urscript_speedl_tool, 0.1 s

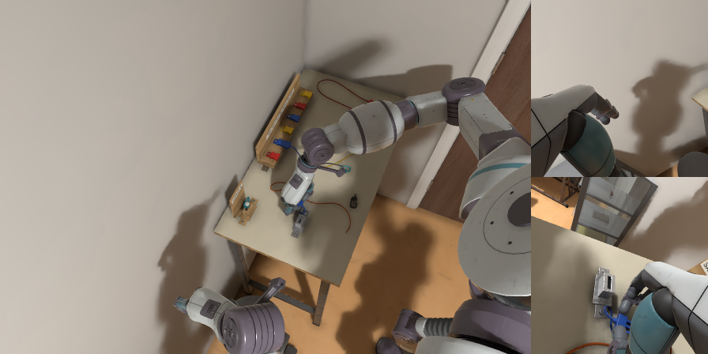R 43 1334 662, 8 99 9, -74 12 -66, 9, tips 24 36 133, 27 77 135, 9 54 84. L -155 1000 222, 0 100 0, 90 0 -44, 119, tips 21 14 152, 30 -130 154, 6 -130 154. Base. Camera 2130, -4 87 50, 100 5 0

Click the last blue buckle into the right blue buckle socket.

speedl(in_tool([-0.013, -0.041, -0.232, -0.04, 0.00, -0.08]), a=5) # right
rq_move(255) # right
set_thumb([0.000, 0.000, 0.000]) # right
set_index([0.000, 0.000, 0.000]) # right
set_middle([0.000, 0.000, -0.019]) # right
speedl(in_tool([0.000, 0.000, 0.000, 0.00, 0.00, 0.00]), a=5) # left
rq_move(0) # left
set_thumb([0.000, 0.000, 0.000]) # left
set_index([0.000, 0.000, 0.000]) # left
set_middle([0.000, 0.000, 0.000]) # left
set_base([0.000, 0.000, 0.00])
